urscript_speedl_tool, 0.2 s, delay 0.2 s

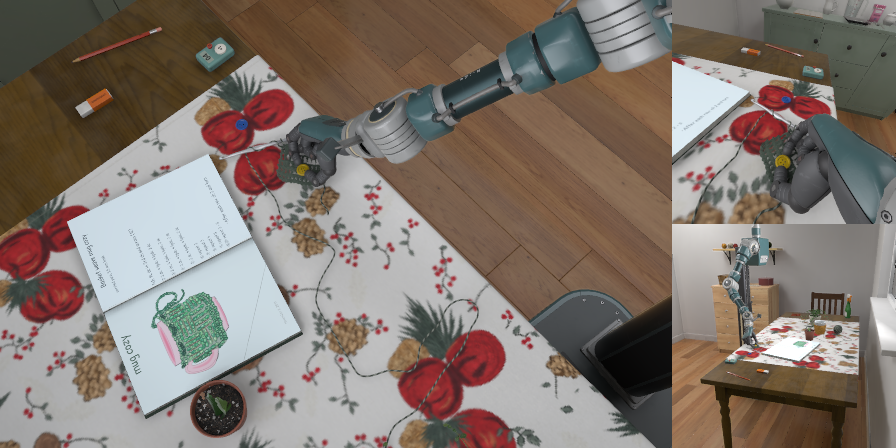R -93 917 476, -39 88 -27, -58 0 82, 8, tips 18 30 107, 18 61 109, 6 45 62, -10 43 56, -22 42 51. Camera 1669, -4 92 38, 100 4 0

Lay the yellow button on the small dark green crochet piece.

speedl(in_tool([0.000, 0.000, 0.000, 0.00, 0.00, 0.00]), a=5)
rq_move(235)
set_thumb([0.000, -0.030, 0.015])
set_index([-0.005, 0.040, 0.015])
set_middle([0.000, 0.000, 0.000])
set_ring([0.000, 0.000, 0.000])
set_little([0.000, 0.000, 0.000])
